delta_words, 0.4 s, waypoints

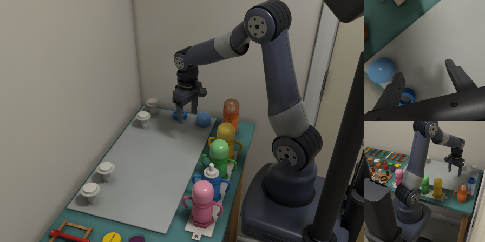R 9 770 1123, 0 100 0, -62 0 -79, 69. Base. Camera 883, -1 58 82, 100 1 0

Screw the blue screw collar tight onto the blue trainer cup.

R left 32 down 57 away 140 cw 24 B500500500
